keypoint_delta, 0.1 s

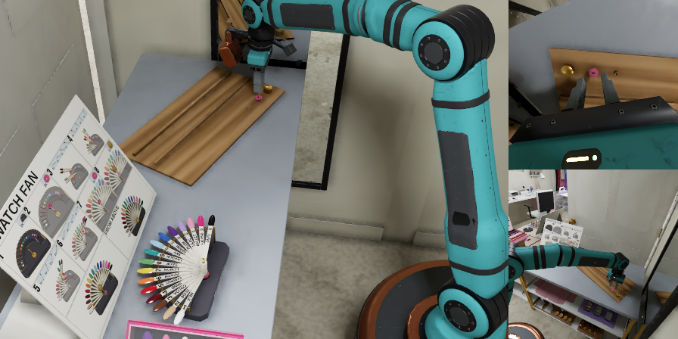R 41 908 1388, 0 100 0, -22 0 -98, 29. Camera 1729, 2 66 75, 100 -3 0

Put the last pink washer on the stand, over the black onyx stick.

R500502500
